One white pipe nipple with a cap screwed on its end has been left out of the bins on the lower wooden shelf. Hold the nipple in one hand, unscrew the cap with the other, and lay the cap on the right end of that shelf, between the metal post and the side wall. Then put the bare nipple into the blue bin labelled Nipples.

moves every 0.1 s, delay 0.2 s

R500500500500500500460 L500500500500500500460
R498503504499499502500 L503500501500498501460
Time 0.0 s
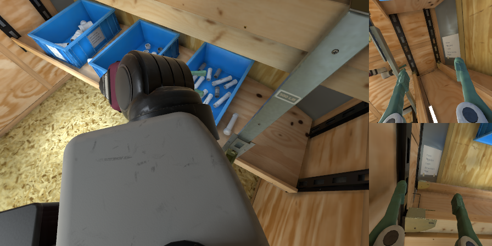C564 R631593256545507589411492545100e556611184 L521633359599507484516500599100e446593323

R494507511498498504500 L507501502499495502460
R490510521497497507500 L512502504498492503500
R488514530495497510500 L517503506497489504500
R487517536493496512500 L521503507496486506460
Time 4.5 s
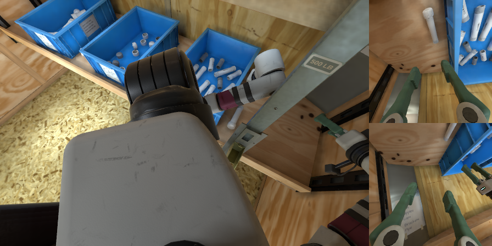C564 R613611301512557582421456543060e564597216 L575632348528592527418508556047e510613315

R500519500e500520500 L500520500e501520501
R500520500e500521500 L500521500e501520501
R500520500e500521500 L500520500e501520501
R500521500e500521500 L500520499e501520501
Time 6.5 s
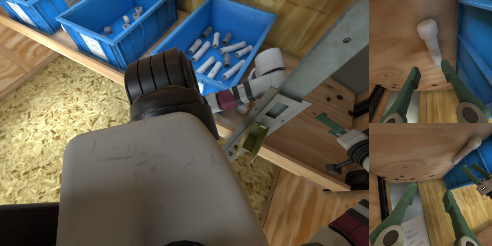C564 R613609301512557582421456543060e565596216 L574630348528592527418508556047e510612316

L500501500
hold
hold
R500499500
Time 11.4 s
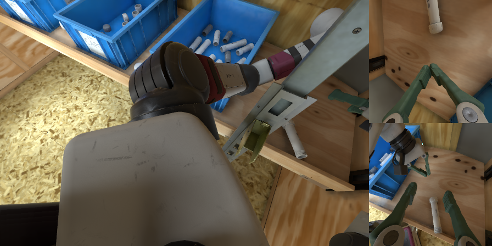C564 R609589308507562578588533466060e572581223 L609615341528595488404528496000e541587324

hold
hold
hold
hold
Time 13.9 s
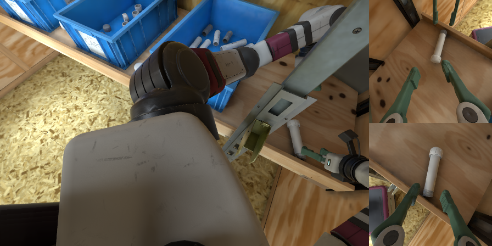C564 R611631283506584553599500489047e565597213 L609611331529578444409505460050e539579332

R502520513500498498500
R503523514500498498500
R502523512
R501519509501499499500
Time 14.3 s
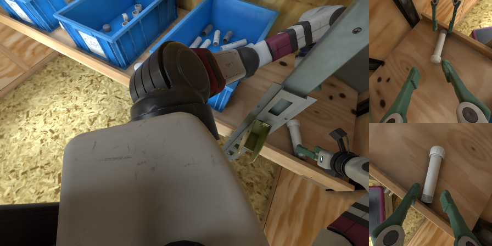C564 R612639289506585553600498492047e567594216 L609611331529578444409505460050e539580332

R501513506
R501510504
R500508504
R500508503500500500460
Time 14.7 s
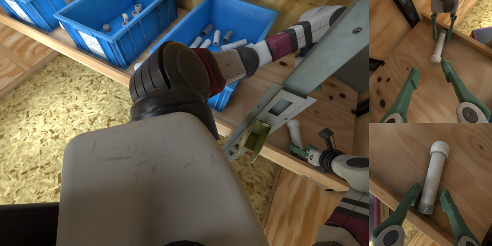C564 R612646292506584554600498493047e569590218 L609611331529578444409505460050e539580332

R501506502500500500460
R501504501500500500460
hold
R499500500500501500460
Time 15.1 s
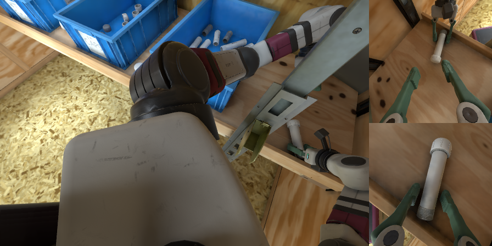C564 R612649293505584554600498494045e570587220 L609611331529578444409505460050e539580332

R499500500500501500462
hold
hold
hold
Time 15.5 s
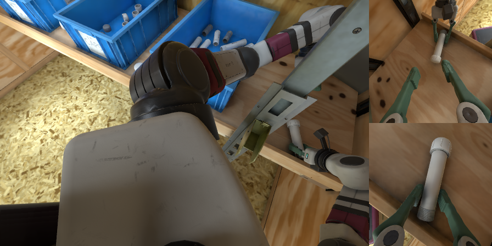C564 R612649293506584554600498493032e570587220 L609611331529578444409505460050e539580332

R500494500 L500498499497499500500
R501487501 L500496497493497500500
R502480503502500500500 L499495496490496501500
R504475503504500500500 L499494495488495501500
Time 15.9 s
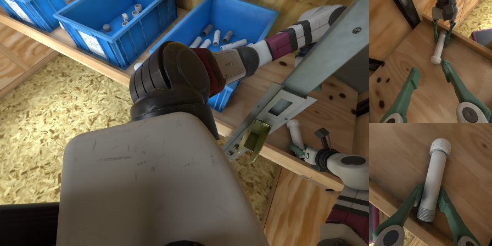C564 R612646293506584554600498493031e569588219 L609610330530575441409503458050e539579333

R507476504508502500500 L500491494485495501500
R508478505513503501500 L499491494483494501500
R509477506516504501500 L500490494483494501500
R509475505516504501500 L500491494483494501500
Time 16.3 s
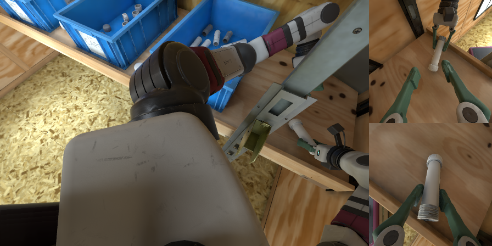C564 R615635295507575565599500489031e569590217 L609607328535559427414490450050e536578335

R507475505516504501500 L500490495483494501500
R506476505516503501500 L499490495483494502500
R505476505516503501500 L500490496483494502500
R504475505516504501500 L501490496483495501500
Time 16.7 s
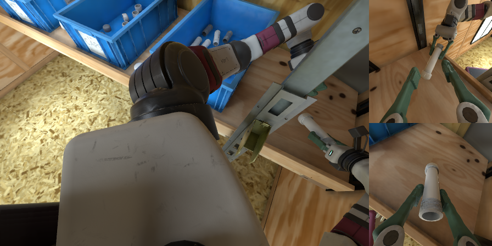C564 R619624297510558581599505485031e568593214 L609602325541539418419474447050e534579337

R502475506516504500500 L501490497483495501500
R501474507516503500500 L501490498483495501500
R499473507516503501500 L501490498482495501500
R497474508515503501500 L501490498483495502500
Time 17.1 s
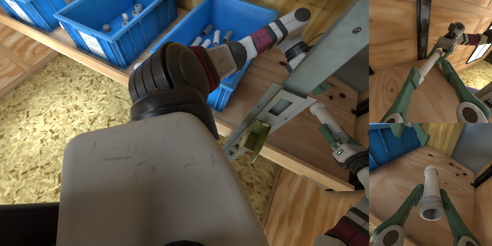C564 R620614300513540591598509481031e566597213 L610598324547520414423461449050e532580338

R497478507513502500500 L501491499485495501500
R497481505511502500500 L501493500487496501500
R497486504509502501500 L501495500490497501500
R498490503506501500500 L501496499494498500500
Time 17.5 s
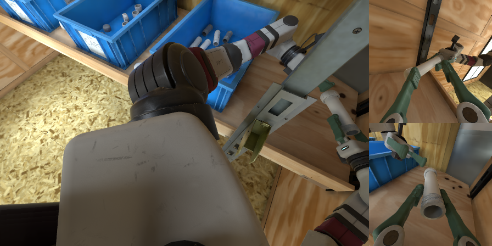C564 R618604303516522596597514480031e562599214 L610595324553501415428448455050e530582338

hold
R499498500501500500500 L499500500499500500500
hold
R500500500
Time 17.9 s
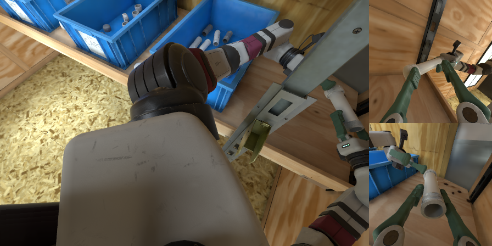C564 R618601304518516597597516480031e561599215 L610594324554496416429445457050e529583338

hold
hold
L500499501500500503500
L500498503499499506500
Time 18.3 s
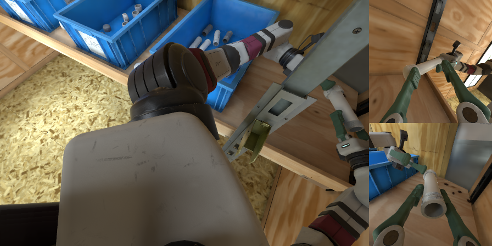C564 R618602304517516597597516480031e561599215 L610594324554496416429445457050e529583338

L500497506499498510500
L500497508498497513500
L500497508498496515500
L500497507498495516500
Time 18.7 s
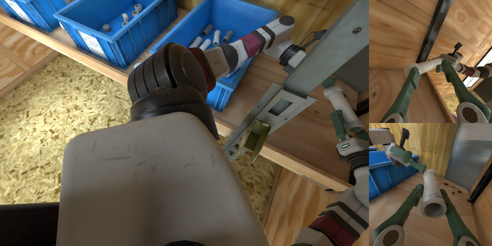C564 R618601304517516597597516480031e561599215 L611593326556502417439434456050e527582340

L499497506497495517500
L499497505497495517500
L500498504497495516500
L500499502497495516500
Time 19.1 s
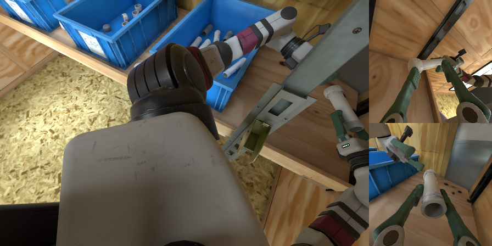C564 R618601304517516597597516480031e561599215 L610592329560515422461419455050e523582342

L500500501497494517500
L500500499497494517500
L501500498497494516500
L501501497497493516500
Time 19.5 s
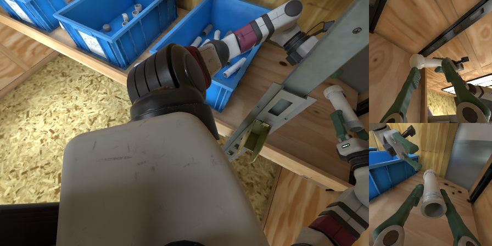C564 R618601304517516597597516480031e561599215 L610592330561527426487411457050e521582343

L501501496496493516500
L500501495496493516500
L500501494497493515500
L501502494497492515500
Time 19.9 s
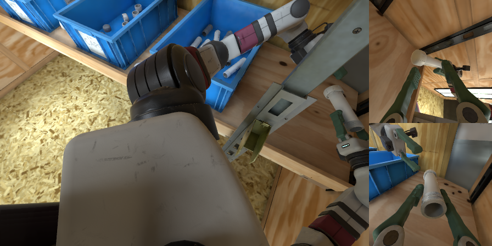C564 R618602304517516597597516480031e561599215 L611592328561538431514409462050e521583343

L501502493496492516500
L501501492496492515500
L502501491497492515500
L503502490497491515500
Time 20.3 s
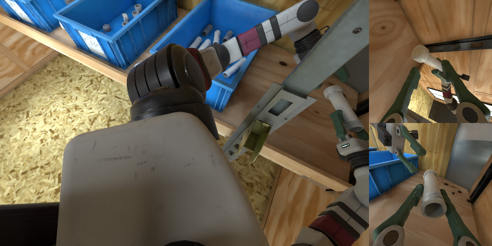C564 R618602304517516597597516480031e561599215 L611593325559549436540413471050e522585341

L503502490496490515500
L504502490496490514500
L505502489497490514500
L505502488497490514500
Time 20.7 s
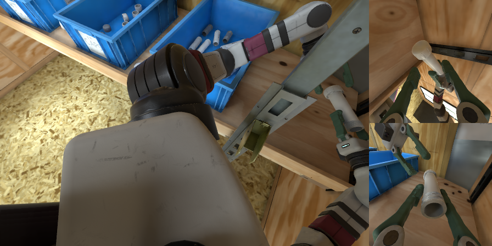C564 R618601304517516597597516480031e561599215 L613594321556558441562423483050e527586337

L505502488497491512500
L504501490498492510500
L503501493498494507500
L502501496499496504500
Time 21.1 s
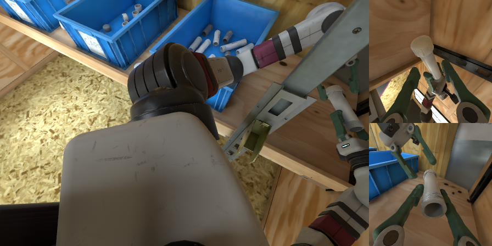C564 R618602304517516597597516480031e561599215 L615595316552567446578437497050e533587332

L501500498
L500499499500500501500
hold
L499500500
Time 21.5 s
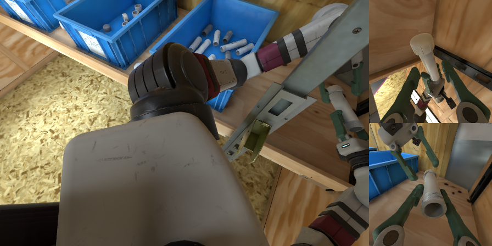C564 R618602304517516597597516480031e561599215 L616595315551568447580439499050e535587330

L500501499
L504506495
L508512491
L510514489
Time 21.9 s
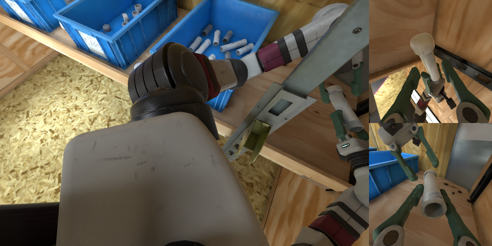C564 R618601304517516597597516480031e561599215 L616596314551568447580440499050e535588329

L510514489
L508511492
L505507494501500500460
L503504496500500500460
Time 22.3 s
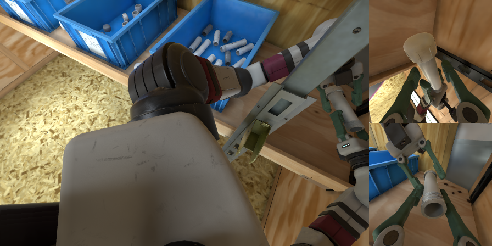C564 R618602304517516597597516480031e561599215 L621602310551568447580440499050e538591323

L502502498500499500460
hold
hold
L500500500500500500460
